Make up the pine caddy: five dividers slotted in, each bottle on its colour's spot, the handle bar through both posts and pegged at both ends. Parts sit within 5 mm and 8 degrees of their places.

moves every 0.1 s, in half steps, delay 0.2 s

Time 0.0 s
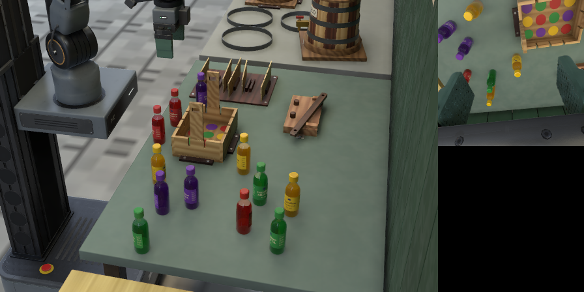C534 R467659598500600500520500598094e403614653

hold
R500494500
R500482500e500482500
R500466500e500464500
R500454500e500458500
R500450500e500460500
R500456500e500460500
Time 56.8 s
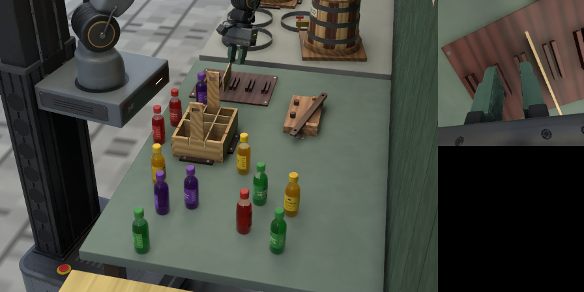C534 R508718696487595470410501543022e459615681

R476500535503478500500
R487498516502490499500
hold
R500500500
hold
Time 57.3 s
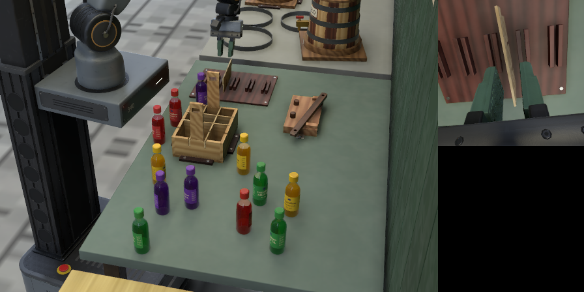C534 R501718706495595470402501519022e453613685

hold
hold
R506514513490500503500
R512526528479500505500
R517532534475500506500
R515534531476500505500
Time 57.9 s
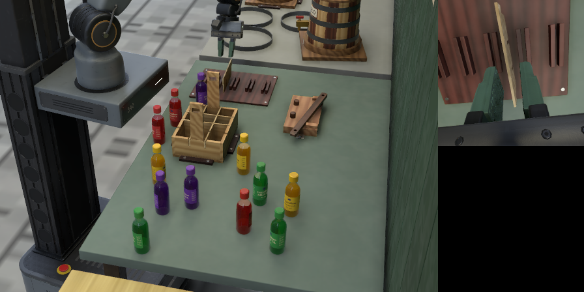C534 R502720708494593465402501520022e454615687

R507536517487500502500
R502534506
R500520500500500500500
hold
hold
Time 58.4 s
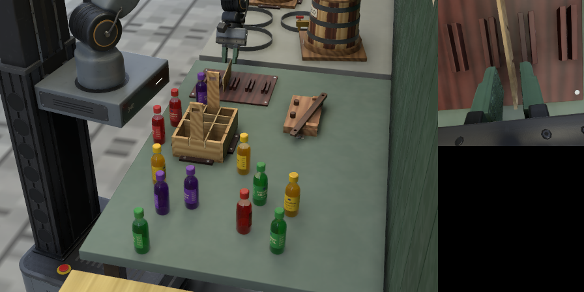C534 R504728714491588453402500520022e461628697

R499500498500500500478
hold
R500500500
hold
hold
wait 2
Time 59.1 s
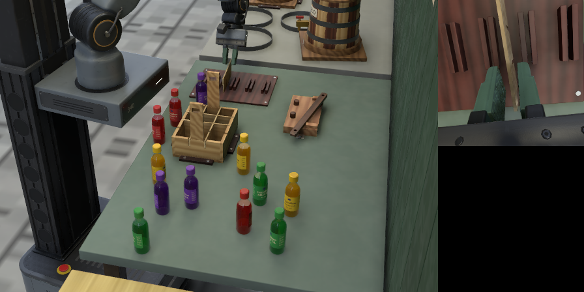C534 R504729714491587452402500520018e461629697

hold
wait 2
R500480500
R500458497500502500500
R498438480500510500500
R497428461500518500500
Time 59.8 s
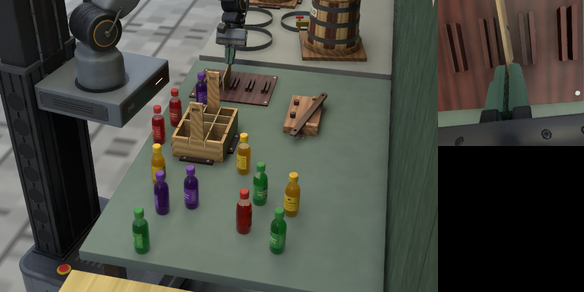C534 R505727714491588452402500520002e460628697

R493426441498528501500
R492428430498534501500
R493430424498536501500
R490434421498538501500
R490444417497538502500
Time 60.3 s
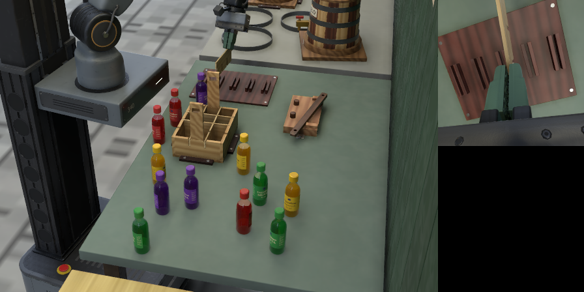C534 R503709702482588455408500539002e455615686

R491452411497538502500
R491458408497536502500
R490462407498536501500
R490464407498538501500
R490464404498538501500
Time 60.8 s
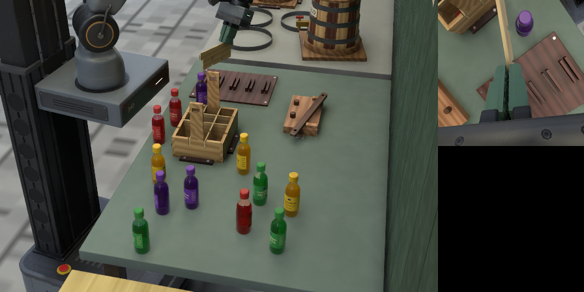C534 R500693678465587464428500569002e450606671

R492466403498536501500
R492474403497536502500
R492488405497536502500
R493506407498536501500
R493530411498538501500
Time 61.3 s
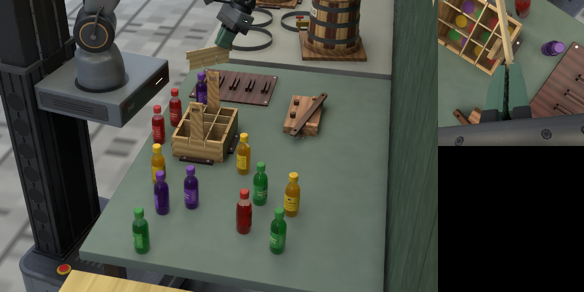C534 R497684651454586478457500590002e446602658

R494550419498538501500
R496564425498536501500
R494570426498536501500
R494570426500536500500
R495566430500536500500
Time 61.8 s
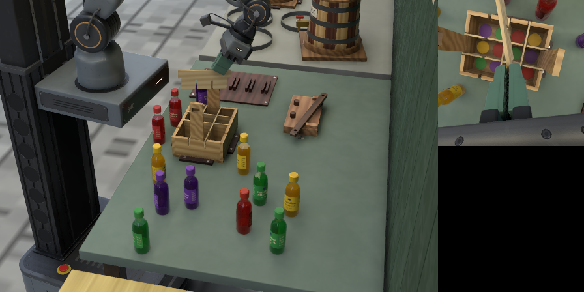C534 R495694627448585495492501600002e452606646

R495556442498528501500
R497542458498520501500
R499522478500512500500
hold
R500500500
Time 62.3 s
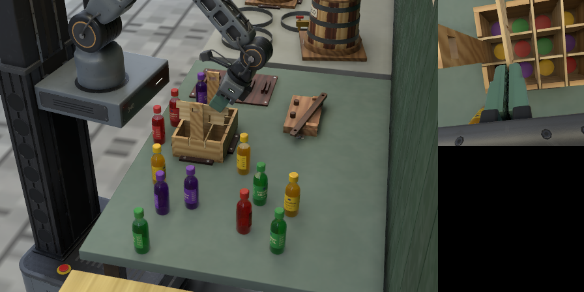C534 R494710610447584511522501598002e460616632

hold
hold
R500508500
R500516500
R500520500
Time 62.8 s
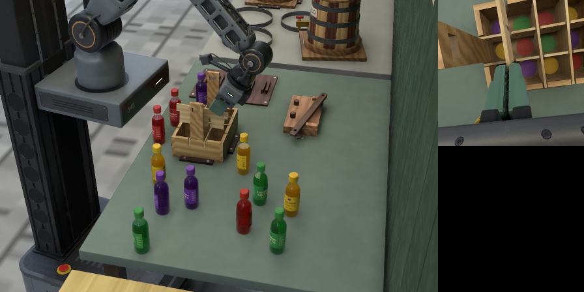C534 R494711609448584512524501597002e460617631

R500522500
R500532500
R500538500
R502528499
R503514498
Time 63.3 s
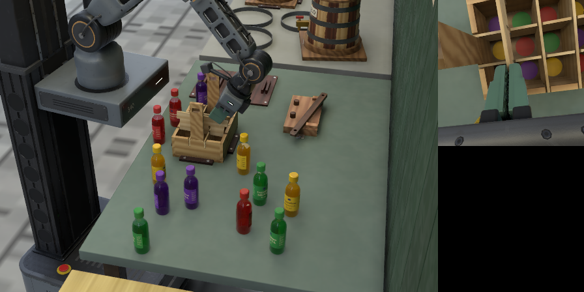C534 R494718609448584512524501597002e463620630

R500508500498500494500
R497512500497500490500
R496522501499500491500
R496530501498500494500
R497534500498500494500
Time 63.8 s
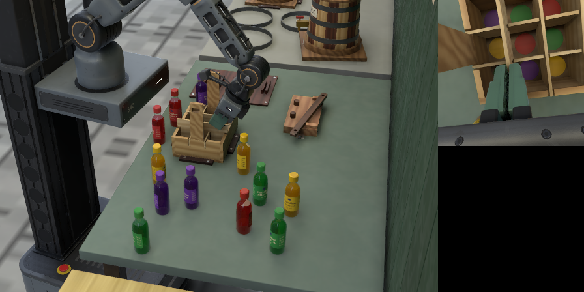C534 R494722609451586512524501597002e464621629

R498530501497498492500
R498518501
hold
hold
R500506500500500497513
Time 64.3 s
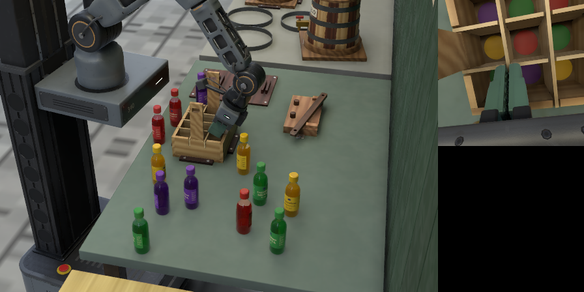C534 R493729609454588510523501597002e465623629

hold
hold
hold
hold
hold
R497476500
